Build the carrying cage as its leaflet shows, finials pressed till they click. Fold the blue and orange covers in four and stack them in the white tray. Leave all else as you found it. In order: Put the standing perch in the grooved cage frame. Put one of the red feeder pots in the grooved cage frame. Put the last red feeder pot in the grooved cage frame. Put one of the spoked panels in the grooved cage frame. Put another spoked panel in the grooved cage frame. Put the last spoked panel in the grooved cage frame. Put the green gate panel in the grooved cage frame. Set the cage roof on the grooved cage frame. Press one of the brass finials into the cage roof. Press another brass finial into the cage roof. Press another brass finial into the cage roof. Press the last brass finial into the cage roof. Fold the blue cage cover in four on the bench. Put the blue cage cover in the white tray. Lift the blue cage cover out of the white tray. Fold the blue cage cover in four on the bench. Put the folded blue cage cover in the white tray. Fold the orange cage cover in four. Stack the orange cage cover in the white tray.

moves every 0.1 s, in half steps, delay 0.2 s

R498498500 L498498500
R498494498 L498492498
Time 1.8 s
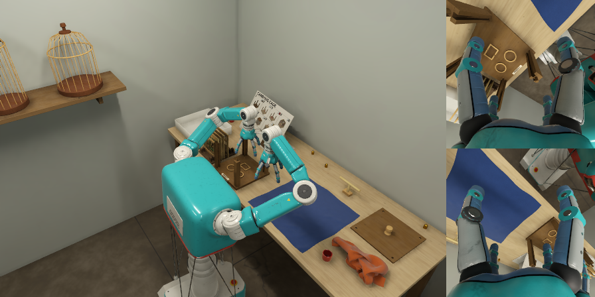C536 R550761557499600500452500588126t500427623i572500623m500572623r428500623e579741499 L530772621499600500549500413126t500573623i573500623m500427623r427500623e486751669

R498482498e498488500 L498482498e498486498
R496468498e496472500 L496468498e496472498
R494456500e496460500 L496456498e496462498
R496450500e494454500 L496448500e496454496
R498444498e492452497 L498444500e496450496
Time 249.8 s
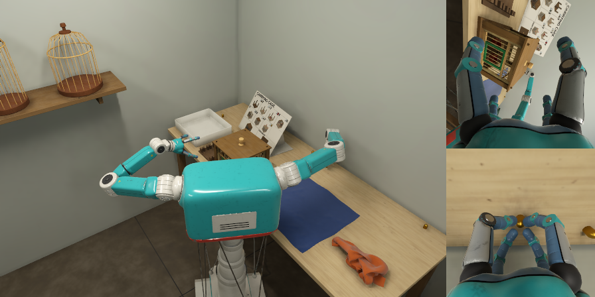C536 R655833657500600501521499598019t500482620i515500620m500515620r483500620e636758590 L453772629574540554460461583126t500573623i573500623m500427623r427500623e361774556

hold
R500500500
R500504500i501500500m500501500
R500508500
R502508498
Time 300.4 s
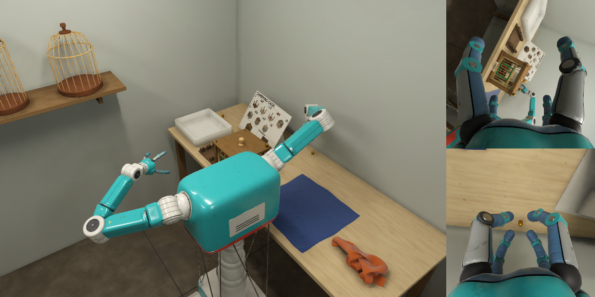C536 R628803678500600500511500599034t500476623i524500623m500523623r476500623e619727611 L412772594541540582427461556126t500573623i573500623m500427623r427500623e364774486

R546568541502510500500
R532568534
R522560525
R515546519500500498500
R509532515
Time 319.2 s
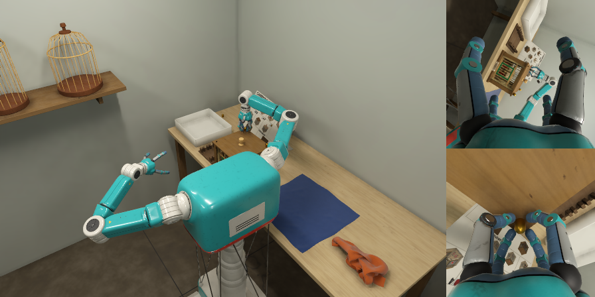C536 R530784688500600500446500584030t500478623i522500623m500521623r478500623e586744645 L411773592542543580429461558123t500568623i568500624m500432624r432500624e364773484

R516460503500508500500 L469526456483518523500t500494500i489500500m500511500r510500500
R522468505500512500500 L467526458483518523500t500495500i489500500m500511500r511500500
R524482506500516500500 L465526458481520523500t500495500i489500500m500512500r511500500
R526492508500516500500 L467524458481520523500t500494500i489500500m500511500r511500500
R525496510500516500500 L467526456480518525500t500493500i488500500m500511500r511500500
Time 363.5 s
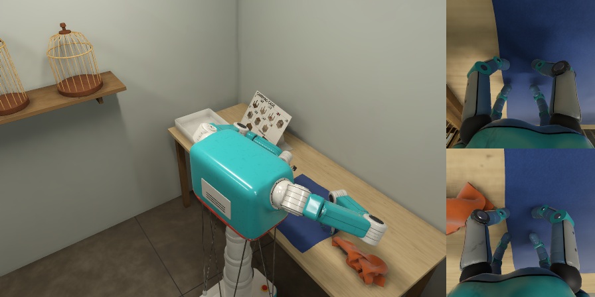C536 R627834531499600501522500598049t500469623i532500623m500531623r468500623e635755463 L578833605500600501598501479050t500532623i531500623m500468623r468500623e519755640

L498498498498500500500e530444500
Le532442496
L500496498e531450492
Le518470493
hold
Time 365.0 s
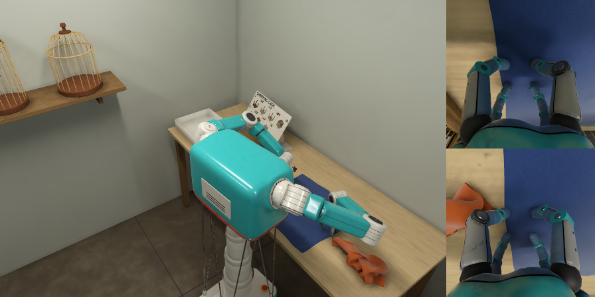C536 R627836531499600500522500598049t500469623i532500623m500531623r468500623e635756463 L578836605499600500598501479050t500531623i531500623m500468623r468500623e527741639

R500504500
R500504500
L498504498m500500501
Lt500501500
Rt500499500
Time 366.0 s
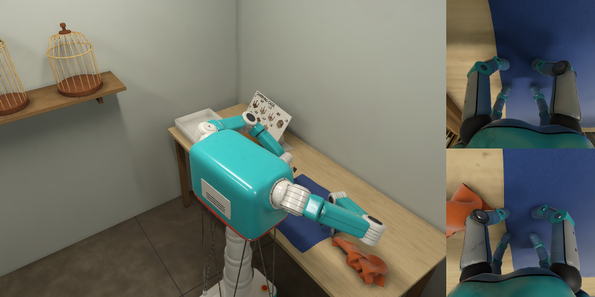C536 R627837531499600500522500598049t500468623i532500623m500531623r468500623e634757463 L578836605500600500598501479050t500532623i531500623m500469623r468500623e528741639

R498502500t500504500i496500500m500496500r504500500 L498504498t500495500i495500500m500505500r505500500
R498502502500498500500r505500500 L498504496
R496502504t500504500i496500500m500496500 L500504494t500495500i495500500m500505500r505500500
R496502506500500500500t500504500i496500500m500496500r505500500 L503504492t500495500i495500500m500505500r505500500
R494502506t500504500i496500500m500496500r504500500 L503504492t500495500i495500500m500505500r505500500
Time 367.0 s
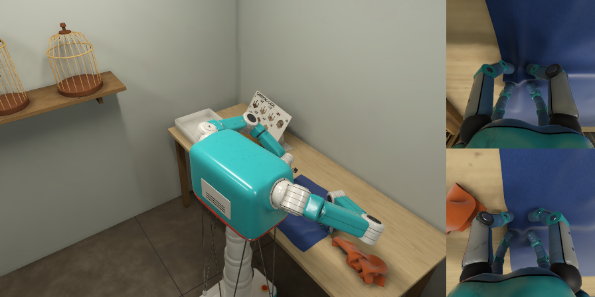C536 R626837533500600500521500598031t500478623i523500623m500522623r478500623e634757465 L579836603500600500598500479028t500520623i521500623m500479623r479500623e529742637

Rt500504501i496500501m500496501r504500501 Lt500495500i496500500m500504500r504500500
R498504500i496500501m500496501r504500501 Lt500495500i496500500m500504500r504500500
Rt500504500i496500500m500495500r504500500 Lt500495500i496500500m500504500r505500500
Rt500505500i495500500m500494500r505500500 Lt500495500i496500500m500504500
R498504498t500505500i495500500m500494500r506500500 Lt500495500i496500500m500504500r505500500
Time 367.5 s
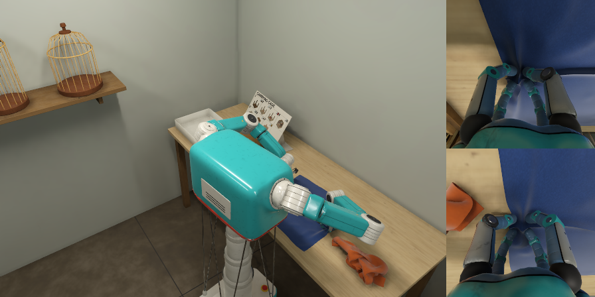C536 R625837534500600501521499598021t500483623i518500623m500517624r482500623e634758466 L579836603500600500598500479015t500512623i516500623m500484623r485500623e529742637

Rt500504500i495500500m500494500 Lt500495500i496500500m500504500r505500500
Rt500505500i494500500m500494500r505500500 Lt500495500i496500501m500504501r505500500
Rt500505500i494500500m500493500r506500500 Lt500500499i496500501m500504501r506500500
R500504496t500506499i494500499m500493499r506500499 Lt500501499i495500500m500505500r506500499
Rt500506499i494500499m500498499r507500499 Li493500499m500507499r502500499
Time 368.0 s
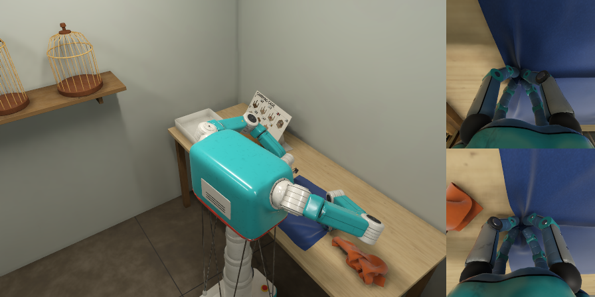C536 R625836534500600501521499598008t500489624i512500624m500511624r488500624e634758466 L580836602500600500598500479008t500509624i512500624m500488624r489500624e529742637

Rt500507499i493500499r508500499 Li493500499m500502499
Rt500503498i496500498m500495498r504500498 Lt500497499i496500498m500504498r505500498
Rt500512493i483500490m500480490r517500490 Lt500489494i484500490m500516490r517500490
Rt500521486i472500480m500469480r528500479 Lt500481488i474500480m500527481r528500481
Rt500525483i467500474m500464473r534500473 Lt500477484i468500474m500532475r533500474
Rm500465473 Lt500478485i469500475
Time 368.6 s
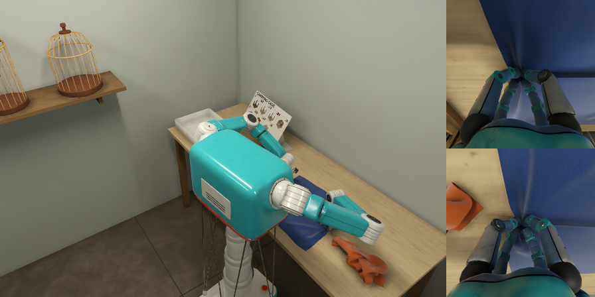C536 R625836534500600501521499598004t500491624i509500623m500509624r492500624e634758466 L579836602500600500598500479005t500509623i508500623m500490623r492500623e529742637

L498504500
R500504496r532500474 L498502500r531500475
R500494496 L498492500
R498480496498500500500 L496480500
R500462498 L498462500
R500446498 L498446502
R504440500 L502440502
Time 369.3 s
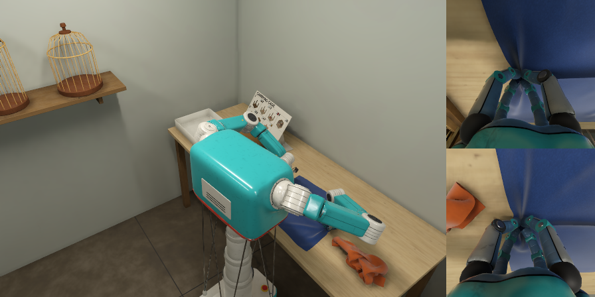C536 R625833534500600500521500598004t500492624i509500623m500509624r492500624e635756465 L579832602500600500598500479005t500509623i508500623m500491623r492500623e529739638

R506442502498500500500 L506440504
R510442505 L510442507
R511442509 L511442509
R515444509 L513444509
R517444509 L515444511
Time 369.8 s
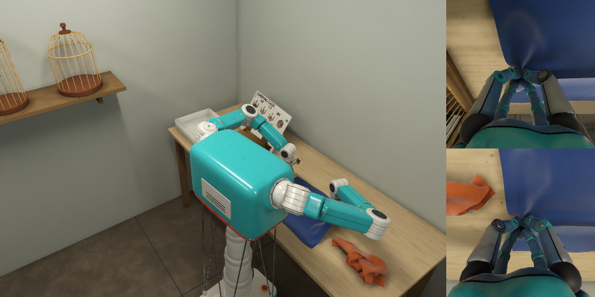C536 R627818535500600499521501598004t500492624i509500623m500509624r492500624e638748465 L581817604500600500598500479005t500509623i508500623m500491623r492500623e528729641

R517446511 L519446511
R519446513 L521448513
R523448513 L523448515500500498500
R525450516 L523450515
R527452516 L527450518
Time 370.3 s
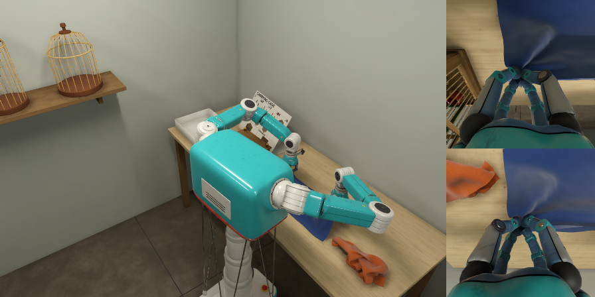C536 R633804539500600499521501598004t500492624i509500623m500509624r492500624e640741467 L587803607500600500598500479005t500509623i508500623m500491623r492500623e528722641

R529454518 L529454520
R531454520 L531456520
R531456520 L531456520
R533458520 L533458520
R535460522 L535460522
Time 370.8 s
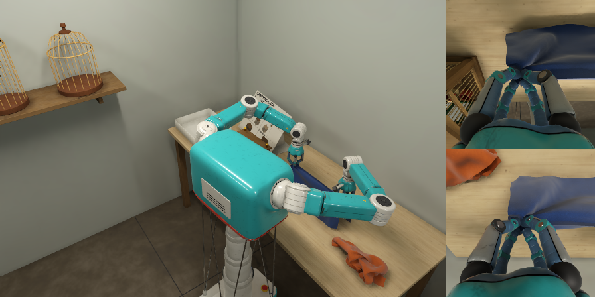C536 R642791545500600499521501598004t500492624i509500623m500509624r492500624e641736472 L596790613500600500598500479005t500509623i508500623m500491623r492500623e530717640

R537462522 L537462524
R539464524 L537466524
R539468524 L539468524
R539470524 L540470527
R537474522 L537474524
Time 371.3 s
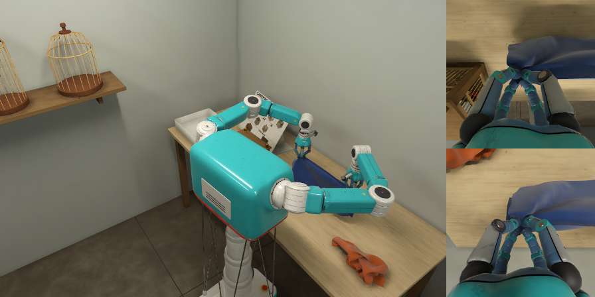C536 R652783551500600499521501598004t500492624i509500623m500509624r492500624e642731479 L605782619500600500598500479005t500509623i508500623m500491623r492500623e535715634

R533480520 L531480520
R525484516e499484522 L525484516
R517486509 L517488511
R510492505 L510492507
R502496500 L502494502
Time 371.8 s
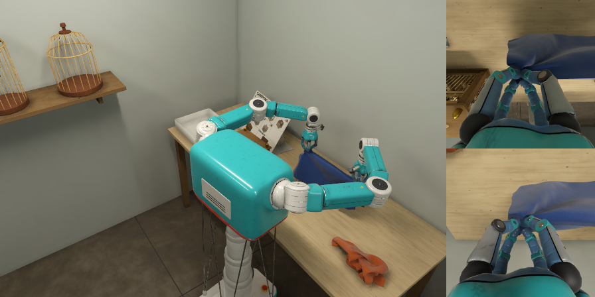C536 R660779556500600499521501598004t500492624i508500623m500509624r492500624e642728486 L614778624500600500598500479005t500509623i508500623m500491623r492500623e541716627

hold
hold
hold
hold
hold
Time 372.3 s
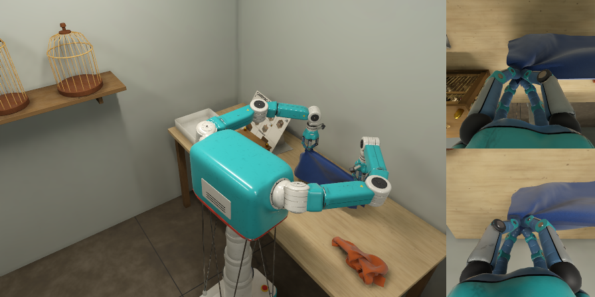C536 R660779556500600499521501598004t500492624i508500623m500509624r492500624e642728487 L614778625500600500598500479005t500509623i508500623m500491623r492500623e541716626

hold
hold
hold
hold
hold
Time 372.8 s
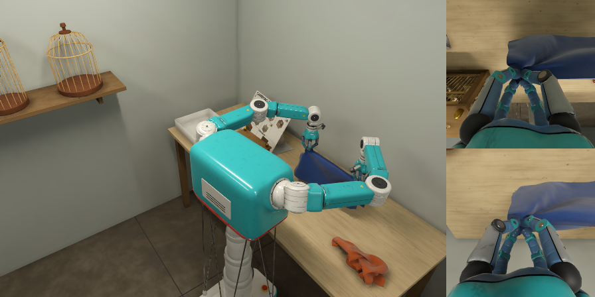C536 R660779556500600499521501598004t500492624i508500623m500509624r492500624e642728487 L614778625500600500598500479005t500509623i508500623m500491623r492500623e541716626

hold
hold
hold
hold
hold
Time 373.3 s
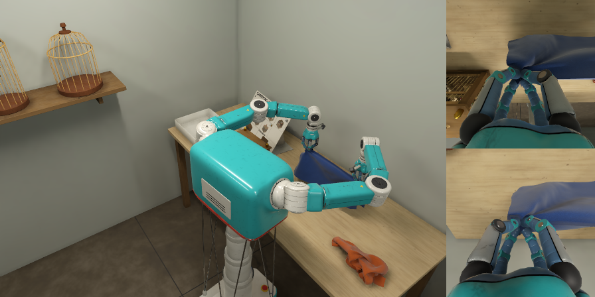C536 R660779556500600499521501598004t500492624i508500623m500509624r492500624e642728487 L614778625500600500598500479005t500509623i508500623m500491623r492500623e541716626

hold
hold
hold
hold
hold
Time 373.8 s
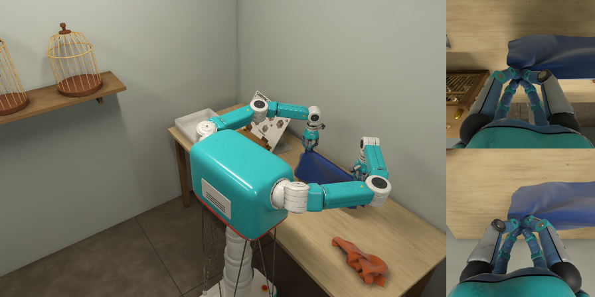C536 R660779556500600499521501598004t500492624i508500623m500509624r492500624e642728487 L614778625500600500598500479005t500509623i508500623m500491623r492500623e541716626

hold
hold
hold
hold
hold
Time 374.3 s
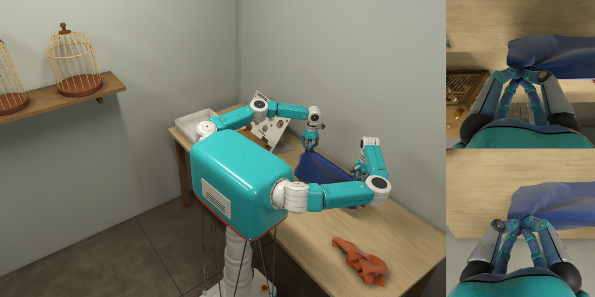C536 R660779556500600499521501598004t500492624i508500623m500509624r492500624e642728487 L614778625500600500598500479005t500509623i508500623m500491623r492500623e541716626

hold
hold
hold
hold
hold
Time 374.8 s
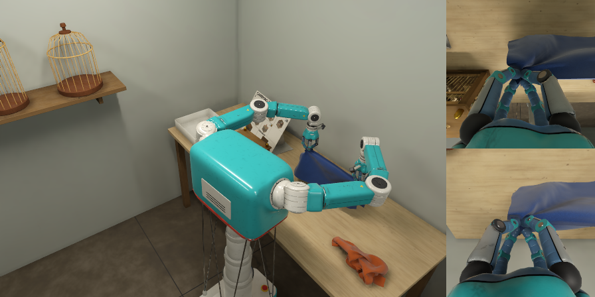C536 R660779556500600499521501598004t500492624i508500623m500509624r492500624e642728487 L614778625500600500598500479005t500509623i508500623m500491623r492500623e541716626

hold
hold
hold
hold
hold
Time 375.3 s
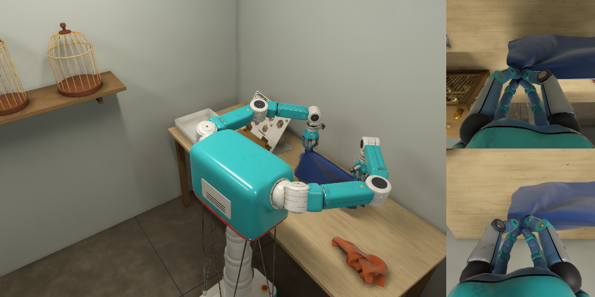C536 R660779556500600499521501598004t500492624i508500623m500509624r492500624e642728487 L614778625500600500598500479005t500509623i508500623m500491623r492500623e541716626

R498498498 L498498500
R498506498 L496506498
R496518498502500500500 L496518498
R492530496 L494530496
R490534493 L490536493
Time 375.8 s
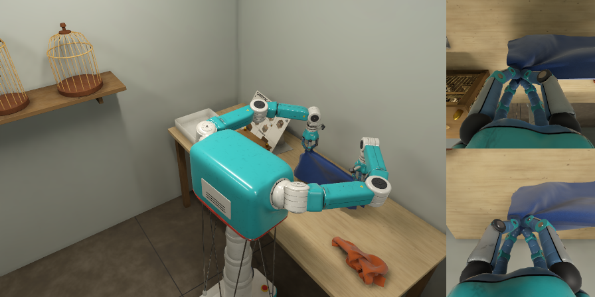C536 R660781556500600499521501598004t500492624i508500623m500509624r492500624e641729486 L614780625500600500598500479005t500509623i508500623m500491623r492500623e541717626

R485536489 L483536489
R479534487 L479532487
R473530482 L473528484
R471524480 L469524480
R469520478 L467520480
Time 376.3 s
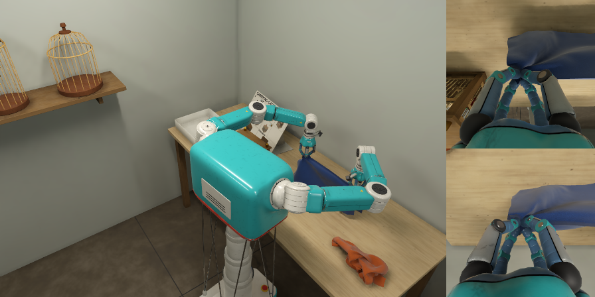C536 R655791553500600500521500598004t500492624i508500623m500509624r492500624e641734482 L609790621500600500598500479005t500509623i508500623m500491623r492500623e538721630

R465518478 L465518478
R465514478 L463514478498500502500
R465512476 L463512478
R463510476 L463510478
R463512476 L463510476
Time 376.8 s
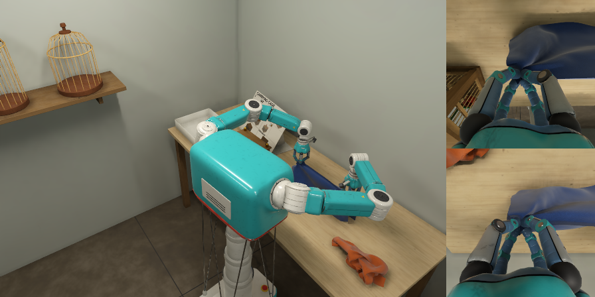C536 R646796547500600500521500598004t500492624i508500623m500509624r492500624e641737476 L600795616500600499598500479005t500509623i508500623m500491623r492500623e533721636

R463512476 L463510476e487490513
R463512476 L461510478
R465510476 L463510478
R465510478 L463510478
R467510480 L467508480
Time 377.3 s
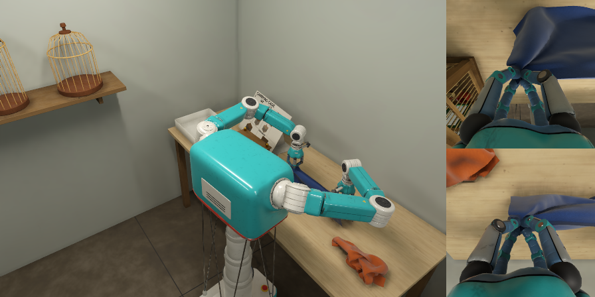C536 R638799542500600500521500598004t500492624i508500623m500509624r492500624e641739469 L591799610500600499598500479005t500509623i508500623m500491623r492500623e529720640

R473508482500500498500 L473506482
R479506485 L479504487
R485502489 L485502489
L490500493
hold
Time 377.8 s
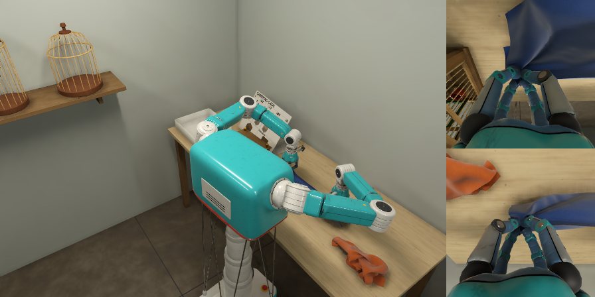C536 R631802538501600500521500598004t500492624i508500623m500509624r492500624e640740466 L585801606500600499598500479005t500509623i508500623m500491623r492500623e527719642

hold
hold
hold
hold
hold
hold
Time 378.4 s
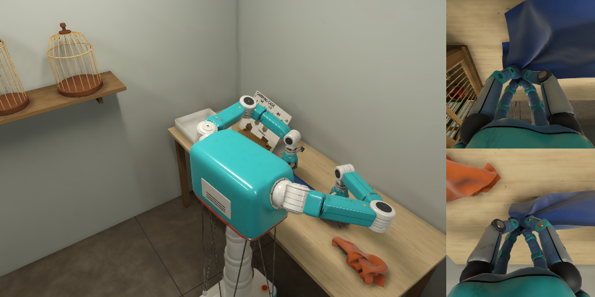C536 R631802537500600500521500598004t500492624i508500623m500509624r492500624e640740466 L585801606499600499598500479005t500509623i508500623m500491623r492500623e527720642

hold
hold
hold
hold
hold
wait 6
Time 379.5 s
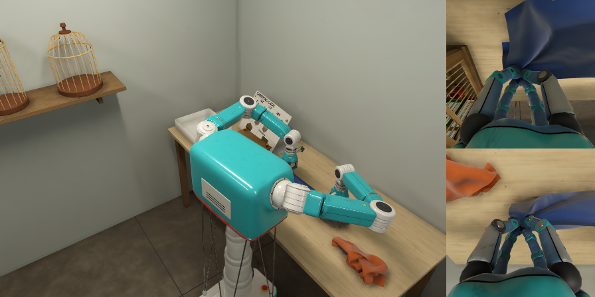C536 R631802537500600500521500598004t500492624i508500623m500509624r492500624e640740466 L585801606499600499598500479005t500509623i508500623m500491623r492500623e527720642

hold
hold
hold
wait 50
R492504496 L492504496
R485512491 L485512491
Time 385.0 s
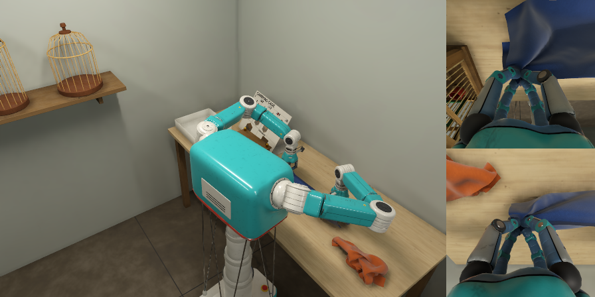C536 R631802537500600500521500598004t500492624i508500623m500509624r492500624e640740466 L585801606499600499598500479004t500509623i508500623m500491623r492500623e527720642

R477520485 L477520487
R473522482 L473524484502500498500
R471524480 L471524482
R471526480 L471524482
R471526480 L471526482
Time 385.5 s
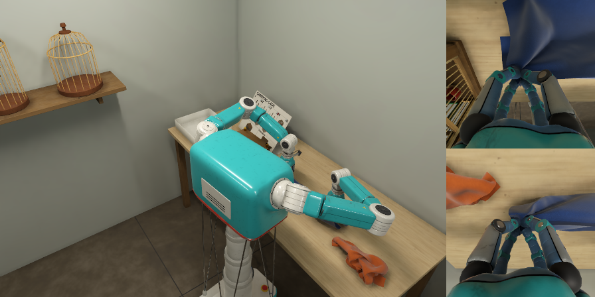C536 R625807534500600500521500598004t500492624i508500623m500509624r492500624e639743463 L579807602500600500598500479004t500509623i508500623m500491623r492500623e526722643

R471526480 L471526482
R473526482 L471526482
R471526482 L471526482
R471526480 L471526482
R471526480e495512492 L471526482
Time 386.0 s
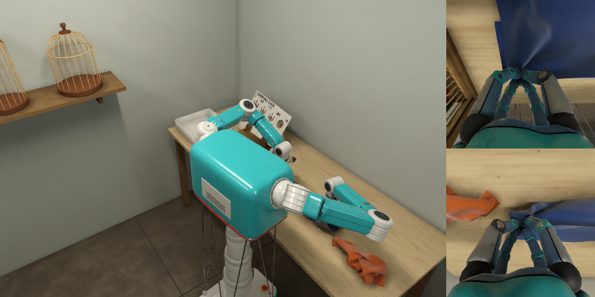C536 R618815529500600500521500598004t500492624i508500623m500509624r492500624e637748460 L572814598500600500598500479004t500509623i508500623m500491623r492500623e526726643

R473526482 L471528482
R473526482 L473528482
R473528482 L473528482
R473528482 L473528484
R473528482 L473528484
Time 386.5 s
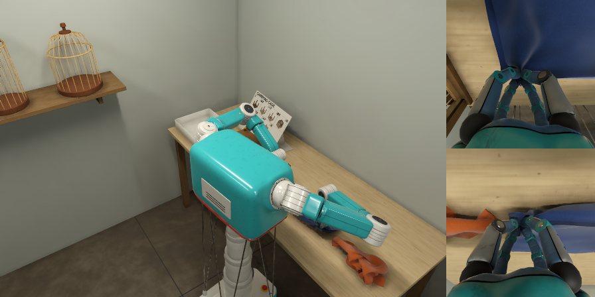C536 R611823524500600500521500598004t500492624i508500623m500509624r492500624e635752458 L565822593500600500598500479004t500509623i508500623m500491623r492500623e525732643

R473528482 L473526482e504518492
R471526480 L471526482
R471524480 L471524482
R473520482 L471520484
R477516485 L475516486
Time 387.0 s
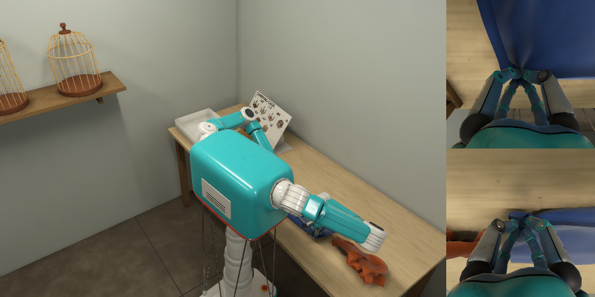C536 R603830520500600500521500598004t500492624i508500623m500509624r492500624e632758456 L558830589500600500598500479004t500509623i508500623m500491623r492500623e525737642

R483512489 L483510489
R487508491 L487506491
hold
hold
hold
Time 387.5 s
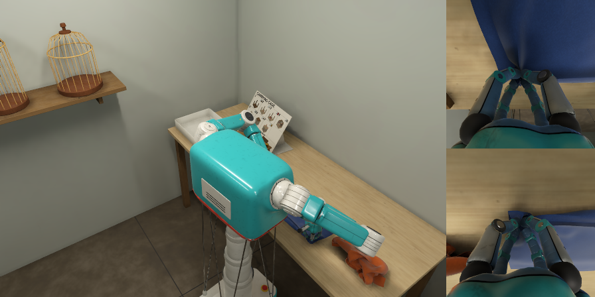C536 R599834517500600500521500598004t500492624i508500623m500509624r492500624e630761454 L553833586500600500598500479004t500509623i508500623m500491623r492500623e525741641

hold
L498498500
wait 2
Rt500522484i471500477m500467475r530500476 Lt500481486i471500477m500528478r529500477
Rt500509492i485500488m500482487r516500487 Lt500493493i485500488m500515489r515500488
R498498498t500490498i507500498m500506497r493500497 Lt500510499i507500498m500493498r492500498
Rt500482499i518500500m500518499r481500499 Lt500518501i518500500m500482500r481500500
Rt500480500i521500500m500520500r479500500 Lt500520502i521500501m500480501r479500501
Rt500487501i516500501 Lt500512501i516500502m500484502r484500502
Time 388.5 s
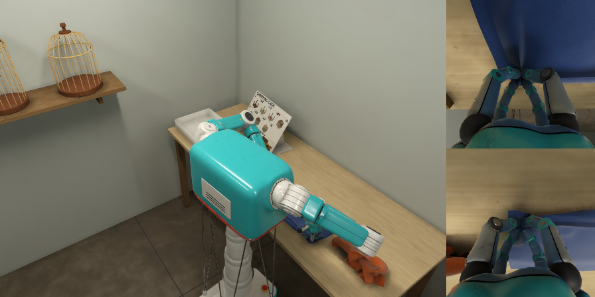C536 R599834517500600500521500598016t500484622i513500621m500513621r487500621e630761454 L553833586500600500598500479017t500517622i513500621m500486621r487500621e525741641

Rt500496501i507500501m500507501r493500501 Lt500504500i507500501m500493501r493500501
Rr499500501 Li501500500m500499500r499500500
Lt500499500m500501500
Rm500499500
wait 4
R500498500
hold
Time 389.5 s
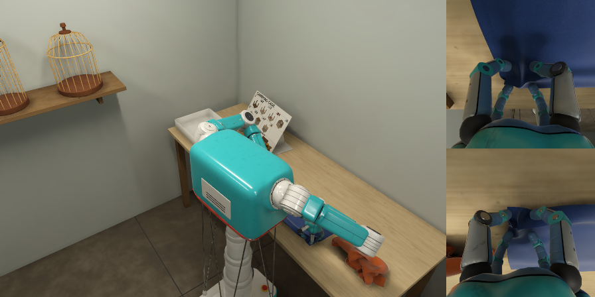C536 R599834517500600500521500598042t500472623i528500623m500528623r472500623e630761454 L553833586500600500598500479042t500528623i528500623m500473623r472500623e525741641

R500498500
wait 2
R500482500 L502484500
R506468502 L506468502
R519460511498500502500 L517460513
R535462520 L531460524
R546472527 L542472533
R552484531 L548482537
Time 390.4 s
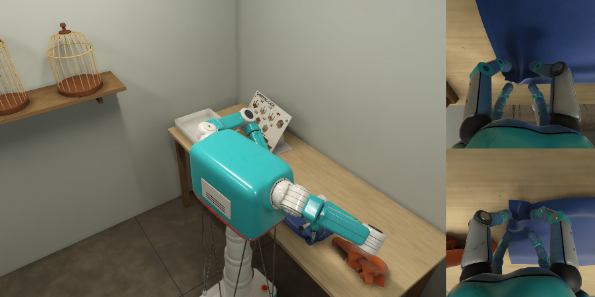C536 R602828519499600500521500598042t500472623i528500623m500528623r472500623e633756456 L556827588500600500598500479042t500528623i528500623m500473623r472500623e525735643

R554488533 L550488539
R554490531 L550492541e506488496
R554494531 L550494541
R554496531 L548496539
R552502531 L548502537
